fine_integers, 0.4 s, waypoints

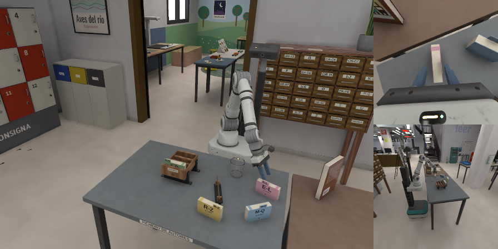R 469 374 120, 8 47 -88, 98 -19 -1, 44. Base. Camera 1619 547 926, -78 -45 -43, -51 86 1
46900,37351,12012,-21365,-17640,-5285,4408,0,0,0

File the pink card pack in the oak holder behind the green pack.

47267,38247,10230,-21394,-17701,-5353,4008,-3,0,1
